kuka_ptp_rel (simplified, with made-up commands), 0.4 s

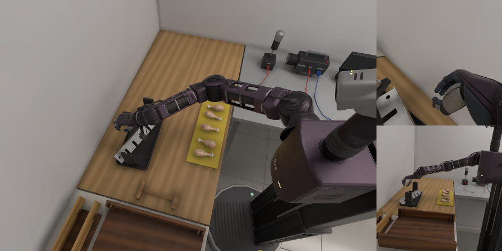R joints 60 42 -67 77 22 -50 61, 672 -257 1032, 30 -7 -95, 93 -18 31, 12, tips 14 32 101, 18 54 104, 3 58 104, -10 60 102, -23 62 92. Torso joints 805. Base. Camera 401 222 1856, -1 -52 -85, -100 0 1

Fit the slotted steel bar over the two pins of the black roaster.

PTP_REL {A1 -14.26, A2 -1.36, A3 3.64, A4 5.27, A5 -32.03, A6 -12.13, A7 25.61}
GRIP(27.7)
SET_thumb({thumb_x -0.7, thumb_y -10.0, thumb_z 2.8})
SET_index({index_x 0.0, index_y 4.5, index_z 1.2})
SET_middle({middle_x 0.0, middle_y 2.2, middle_z 1.1})
